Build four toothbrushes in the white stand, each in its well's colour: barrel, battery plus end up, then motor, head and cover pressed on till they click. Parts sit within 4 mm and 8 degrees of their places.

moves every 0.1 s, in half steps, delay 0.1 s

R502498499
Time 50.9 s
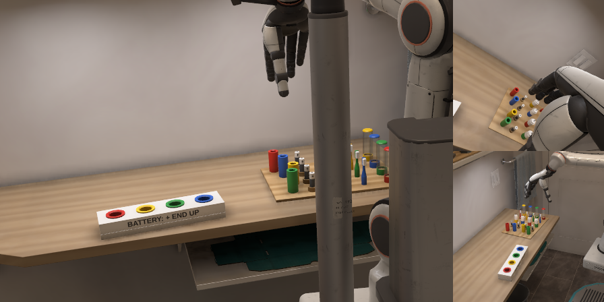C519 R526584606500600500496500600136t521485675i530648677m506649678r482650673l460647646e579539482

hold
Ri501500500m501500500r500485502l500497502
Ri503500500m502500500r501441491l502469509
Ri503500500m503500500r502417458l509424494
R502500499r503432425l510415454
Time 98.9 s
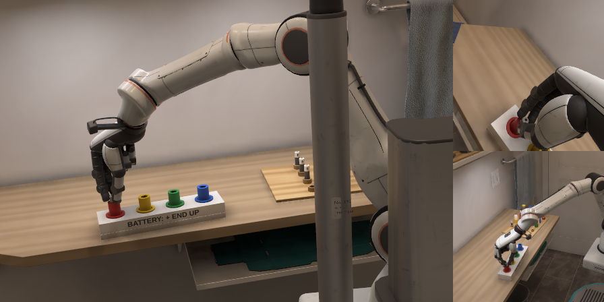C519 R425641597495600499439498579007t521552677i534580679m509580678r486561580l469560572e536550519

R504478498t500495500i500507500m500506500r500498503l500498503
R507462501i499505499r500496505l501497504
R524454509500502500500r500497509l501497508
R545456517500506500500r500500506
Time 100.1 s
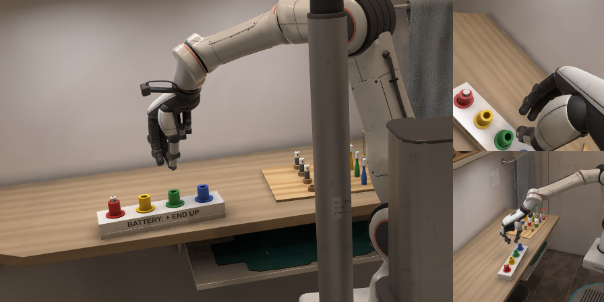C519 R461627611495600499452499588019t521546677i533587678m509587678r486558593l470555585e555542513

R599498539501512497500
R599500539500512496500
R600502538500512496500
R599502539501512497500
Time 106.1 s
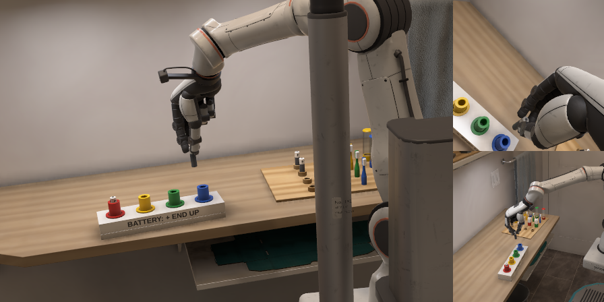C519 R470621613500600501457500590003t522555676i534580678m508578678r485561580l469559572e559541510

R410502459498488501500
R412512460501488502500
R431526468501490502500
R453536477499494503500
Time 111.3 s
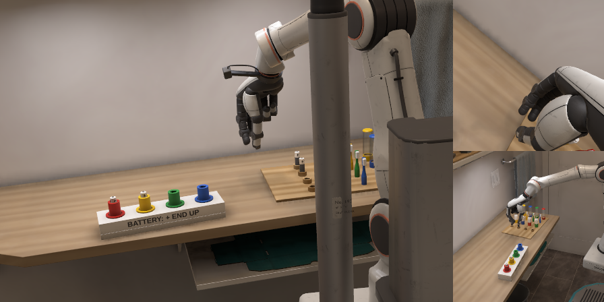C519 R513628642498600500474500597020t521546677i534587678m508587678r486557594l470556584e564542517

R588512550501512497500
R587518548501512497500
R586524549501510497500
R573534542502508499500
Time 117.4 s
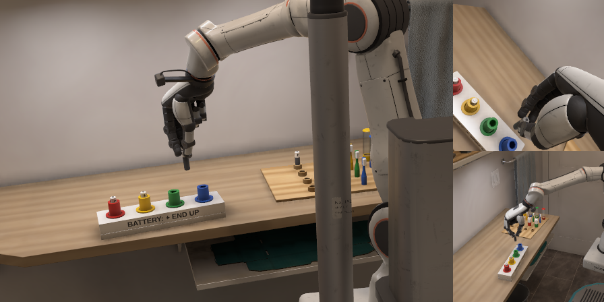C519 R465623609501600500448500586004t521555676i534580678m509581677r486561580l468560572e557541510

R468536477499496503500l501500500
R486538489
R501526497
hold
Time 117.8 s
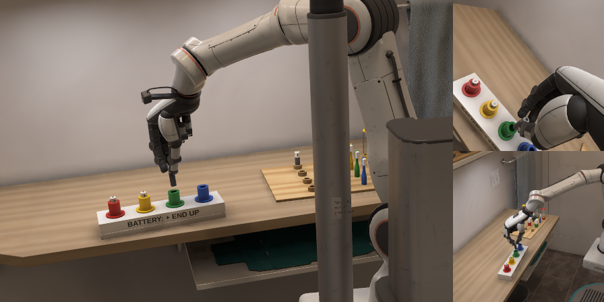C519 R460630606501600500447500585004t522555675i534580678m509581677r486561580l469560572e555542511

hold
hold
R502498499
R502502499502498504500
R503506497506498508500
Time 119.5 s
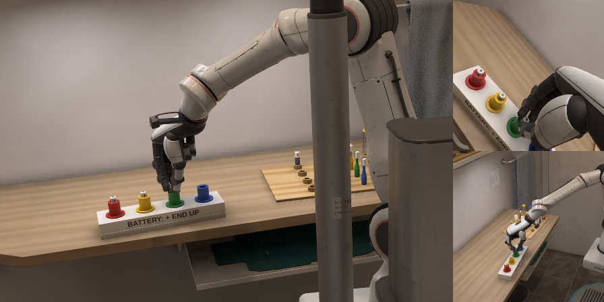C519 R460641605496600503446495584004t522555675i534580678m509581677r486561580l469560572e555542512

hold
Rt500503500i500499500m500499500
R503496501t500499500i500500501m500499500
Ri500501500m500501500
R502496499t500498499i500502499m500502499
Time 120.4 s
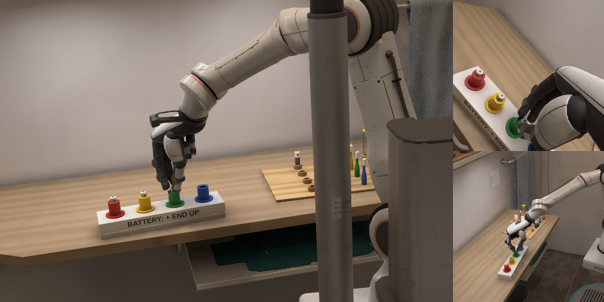C519 R460640606496600503446495584008t522553675i534582678m509583677r486561580l469560572e555542512

R520454515500504500500i500505500r500498505l500498505
R537454529500506500500t500497501m500502501r500498509l501497508
R556462547500508500500
R573472559497510499500t500499500r500499506l500500504
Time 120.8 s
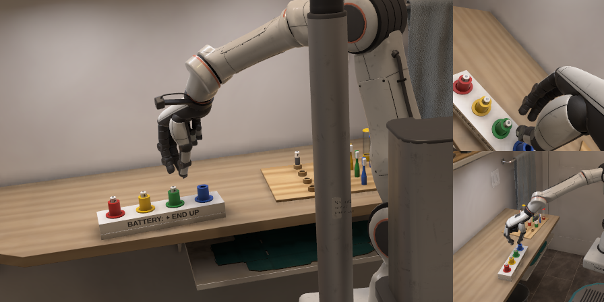C519 R467630612496600503450495586019t521547677i534587678m509587678r486557590l469556581e559541510

R580480567497512499500t500499500l501500502
R580488567499512498500r500500502l501500502
R583492568501514497500
R583494568499514498500l500499501
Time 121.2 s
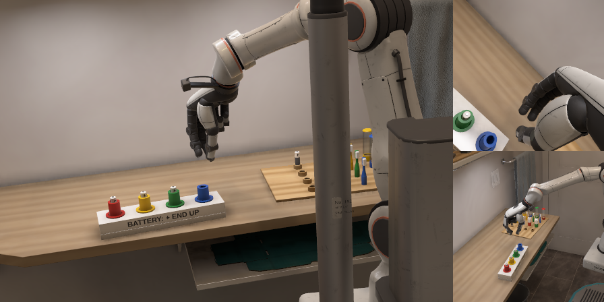C519 R483628625497600502457497590019t521546676i534587678m509587678r486557593l470556584e560541512

R582498566499512498500
R583500568501512497500
R580502567501512497500
R581502569501514497500
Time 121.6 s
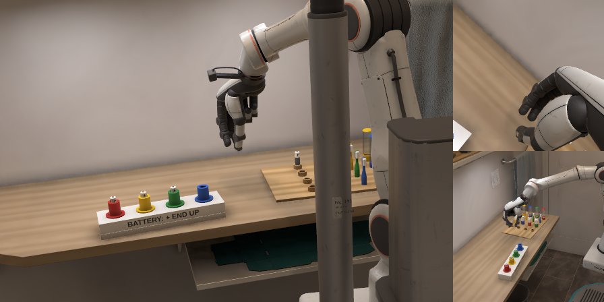C519 R503628642498600501467499594019t521546676i534587678m509587678r486557594l469555584e562542520

R583502568501514497500
R582504566502512499500
R581508564502512499500
R582512566501512497500
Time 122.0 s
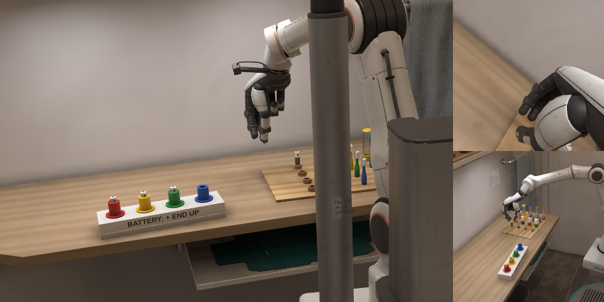C519 R518629656498600500475499597019t521546676i534587678m509587678r486557594l469555584e563545526

R580516565501512497500
R577524564501512497500
R565534552501512497500
R551542541502508499500
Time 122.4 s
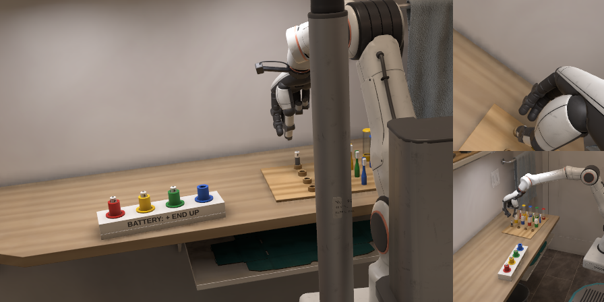C519 R535634670499600499483501599019t521546676i534587678m509587678r486557594l469555584e565549537

R530540524502504499500
R512532508
R502518499
hold
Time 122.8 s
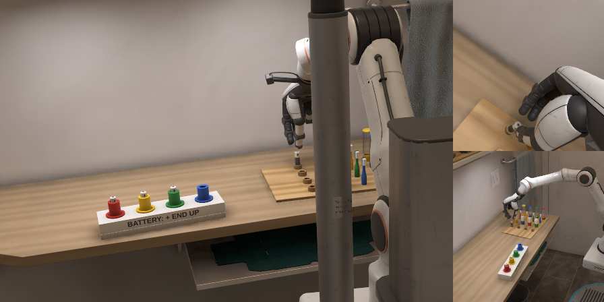C519 R541642675499600499486501599019t521546676i534587678m509587678r486557594l469555584e566553543

hold
hold
R500512496
R499526494t500502500i500498500m500497500
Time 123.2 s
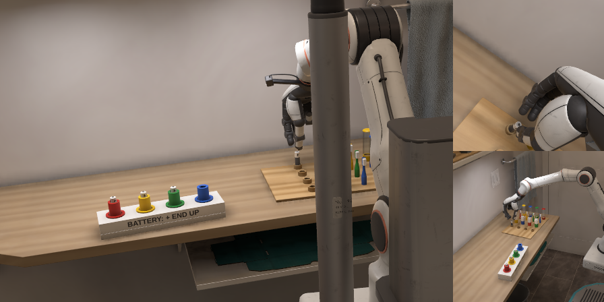C519 R541642675500600500486500599019t521546676i534587678m509587678r486557594l469555584e566553543

R499532494t500504500i500496500m500496500
R501526497t500501500i499500500m500499500
R501514497t500505499i499498500m500498499r500500498l501501499
Rt500501500i500498500m500499500r499500500l501500500
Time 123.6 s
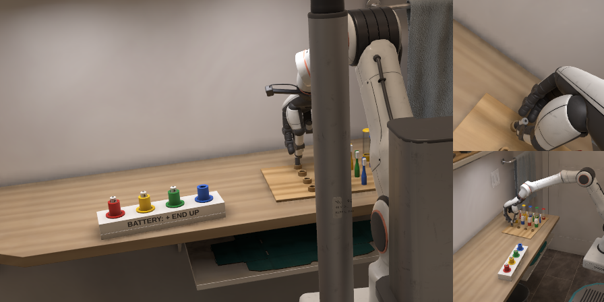C519 R541649674500600500486500599014t522549676i533585678m509584678r486557593l470555584e565554544

Rt500502500i500499500m500498500
Rt500500501i500499500m500498500r500500501
R502498499t500504500i500496500m500495500
Rt500504500m500495500
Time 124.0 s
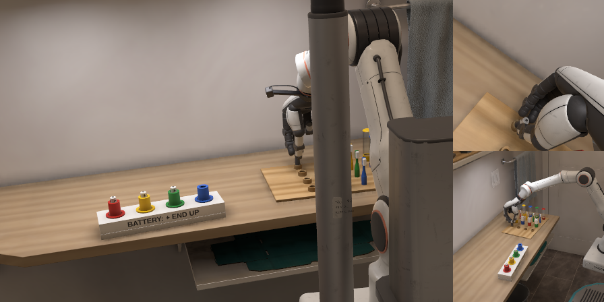C519 R540649674500600500486500599010t522551677i533583678m509582678r486557593l470555584e565554544

Rt500505500i500495500m500495500
Rt499500500i500495500m500500499
Rt500504498i500499499m500498498
Rt500508497i499498499m500496498r500501496l500501497
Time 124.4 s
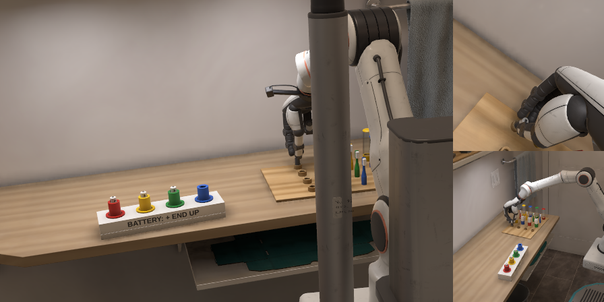C519 R541649674500600500486500599005t521552677i534578678m509579678r486557593l470555584e565554544

Rt501507498i499500499m500497499r500500496l501500496
Rr500500496l501501496
Rt500505499i500498499r500500496l501501496
Rr500500496
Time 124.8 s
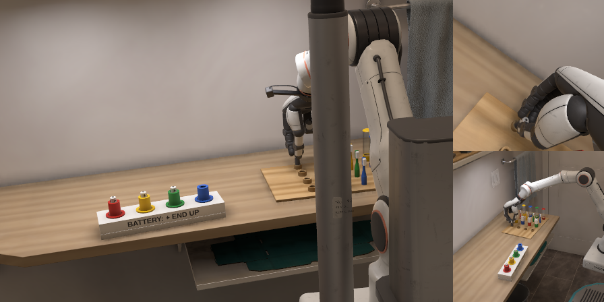C519 R541649674500600500486500599004t522554676i533580678m509579678r486557589l470556580e565554544

Rr500501496l500501497
hold
R501494497r499501497l500501498
R501478497r499502498l500501498
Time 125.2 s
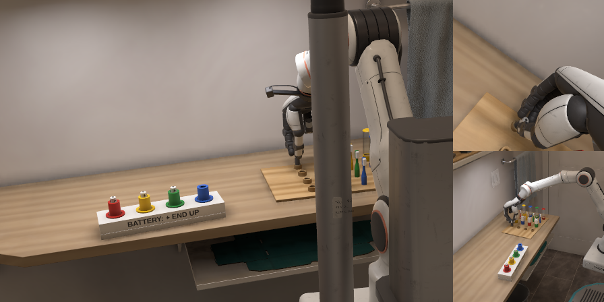C519 R541649674500600500486500599004t522553677i534580678m509579678r486558585l470558577e565554544

R498460496t500506498r499502498
R491446489i499497499m499496499r500502498
R478442475500498500500l500500499
R458444455500494500500r500501498
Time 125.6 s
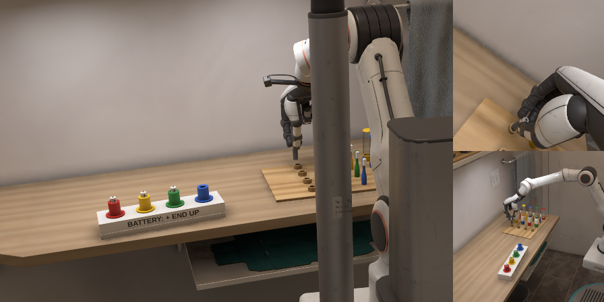C519 R539640673500600500486500599004t522554676i534580678m509578678r486560582l469558575e565552542

R440448439500490500500t500505499m500498499
R432458432499488498500r499500500l501500500
R428464427497488499500
R427470425498488501500t500506498m500497499l501500500
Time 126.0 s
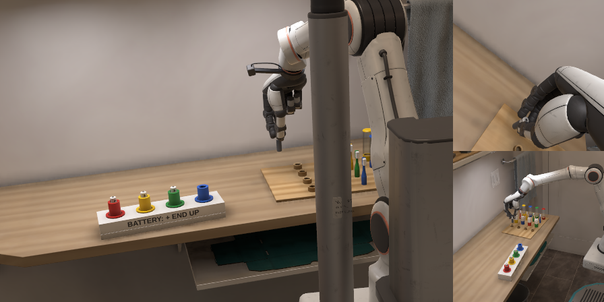C519 R526630660500600501479499598004t522554677i534580678m508578678r485560581l469559574e564546531

R427472425498488501500t500507498r500501499l500500499
R427476425498488501500i499496499r500501498l500501499
R424478424498488501500m500496498
R426480423498488501500
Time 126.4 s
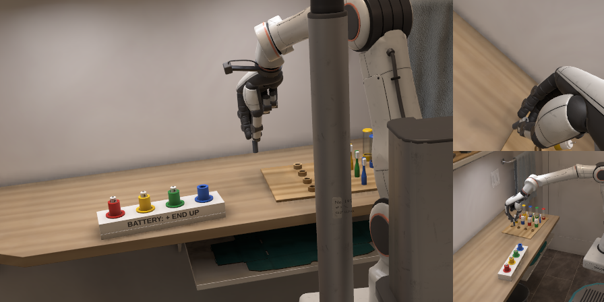C519 R507624641501600501469499595003t522554677i534580678m509578678r485561580l468559573e563542517

R426482423498488501500
R424486422498488501500
R426490423498488501500
R426498423498488501500
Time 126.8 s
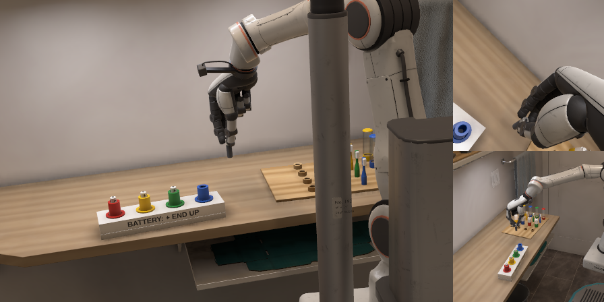C519 R493622627501600501462499593003t522554677i534580678m509578678r485561580l468559573e563540511

R428506427496488502500
R443522442496490502500
R461534458499494503500
R481538478
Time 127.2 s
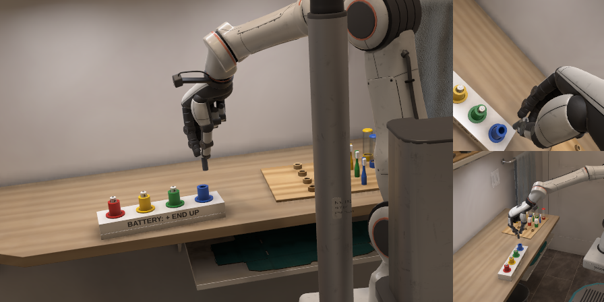C519 R478625613501600501455500589003t522554677i534580678m509578678r485561580l468559573e563540507

R494532492m500497499
R501520497t499506498m500498499
R502506499t499505498r500499501l501499501
Rr500499502
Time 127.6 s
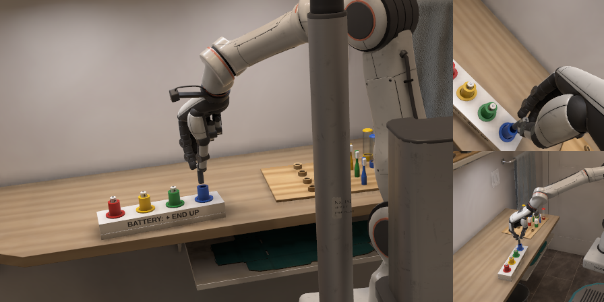C519 R476631611500600500455500589003t522554676i534579678m509578678r485561580l468559573e562540508

Rl501499502
R504498498t500505499i499497499
R506504495503500503500
R509510491504500505500
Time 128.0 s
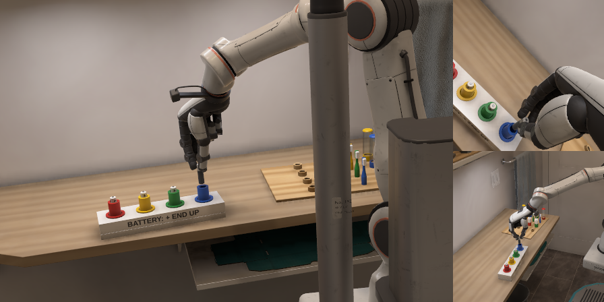C519 R477631611499600501455499589004t521554677i533579678m509578678r485560582l469558575e562540507

R508512494504500505500
R504510498
R502512499
R502518499
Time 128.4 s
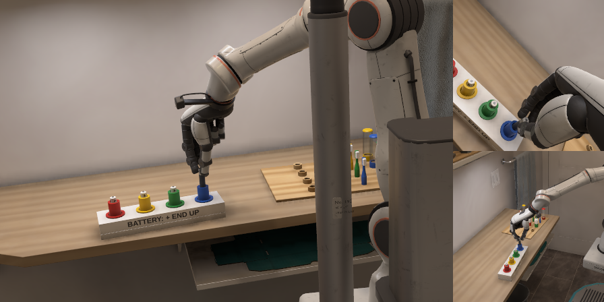C519 R477634610497600503455496589004t521554677i533579678m509578678r485560582l469558575e563540506

R502524499
R502528499
R504524498
R504518498
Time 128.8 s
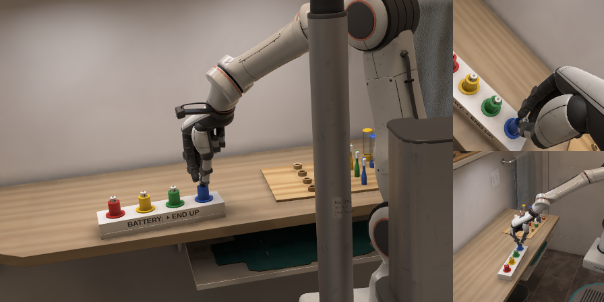C519 R477640610497600503455496589004t521554677i533579678m509578678r485560582l469558575e562540508

R504508498
R502502499
R502500499
hold
Rt500504499m500498500
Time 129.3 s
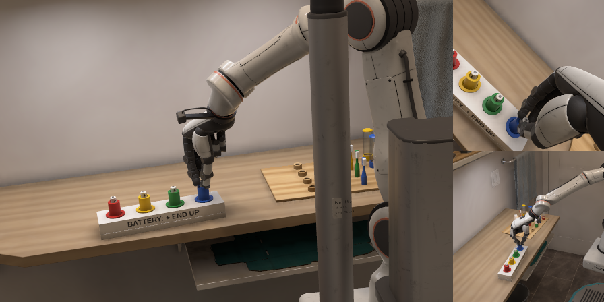C519 R477641610497600503455496589004t521554677i533579678m509578678r485560582l469558575e561540508

R502498499t500501500i500499500m500499500
Rt500499500i500501500m500501500
R502498499t500499500i500502500m500502500
Rt500498500i500502500m500503500
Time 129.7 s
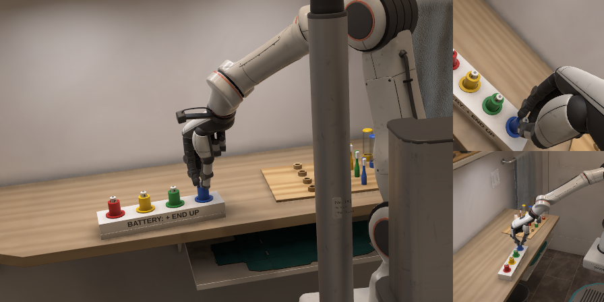C519 R477641610497600503455496589006t521552677i533580678m509578678r485560582l469558575e561540508

Rt500498500i500503500m500503500
R502494499
R504478500t500494500i500507500m500508500r500499503l500499502
R507462501t500489500i500511500m500512500r500498506l501498505
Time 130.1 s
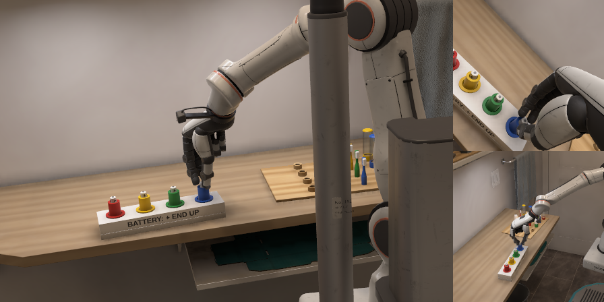C519 R477641610497600503455496589011t521550677i533583678m509582678r485560582l469558575e561540508

R524452509500508500500t500489500i500510500m500511500r500500505l500499505
R542454516497518499500r500501505l500501504
R562458527497526499500r500500503l501500502
R576468534498532501500m500501500r500500503l501500502
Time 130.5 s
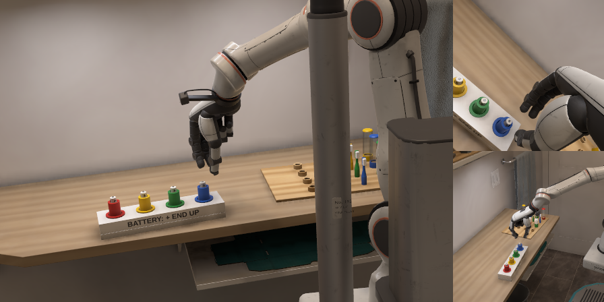C519 R486630614498600502466497594034t521538677i533594678m509594678r486559590l469557581e565539505

R582476536500534500500r500499502l501500502
R584480537499534498500r500499502l501500502
R584486537498534496500
R583488538499534498500r500499502l500499501
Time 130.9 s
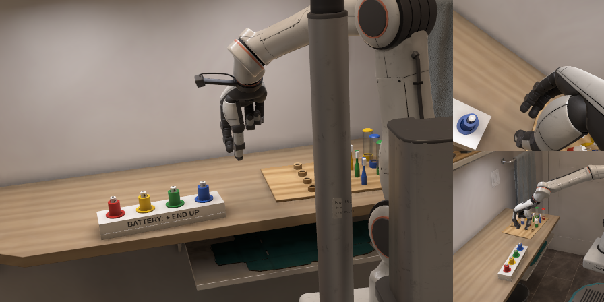C519 R501626621497600502487498599035t521538677i533594678m509595678r486558592l470557583e567539503

R584490537499534498500l500499501
R584492537498534496500
R582494536498534496500
R583496538499536498500
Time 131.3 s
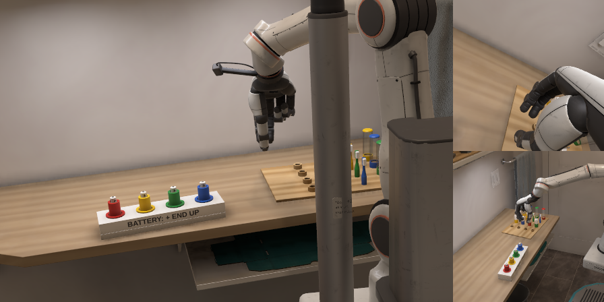C519 R519624629498600501513499599035t521538677i533594678m509595678r486557594l469556584e568539505

R584498537499536498500
R584498537500534496500
R582502536500534496500
R584504537499534498500
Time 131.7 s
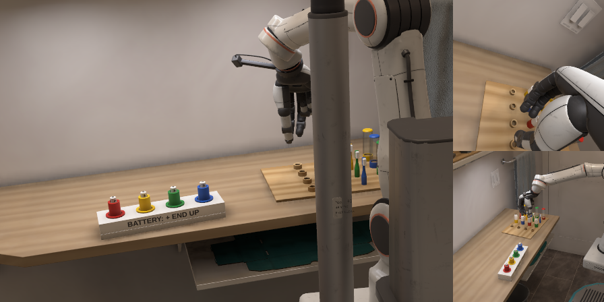C519 R539624638499600500541500591035t521538677i533594678m509595678r486557594l469556584e567540511

R584510537499534498500
R582518536498534496500
R573530531500530496500
R556538523501524497500
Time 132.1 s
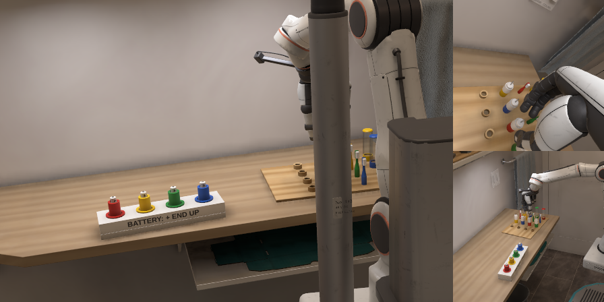C519 R554627646499600499560501580035t521538677i533594678m509595678r486557594l469556584e566541517

R534540511501514497500
R515536504501506497500
R504520498
hold
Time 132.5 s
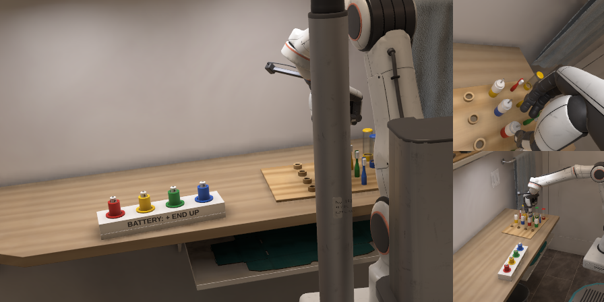C519 R561635648500600499567501574035t521538677i533594678m509595678r486557594l469556584e566543523

hold
R502508499
R504520498
R503530497
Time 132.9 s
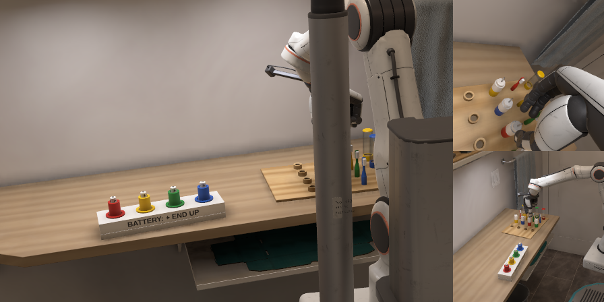C519 R561637648500600500567500574035t521538677i533594678m509595678r486557594l469556584e566543523

R501536497
R501540497
R501536497t500504500i500497500m500497500
R501528497t500506500i500495500m500495500
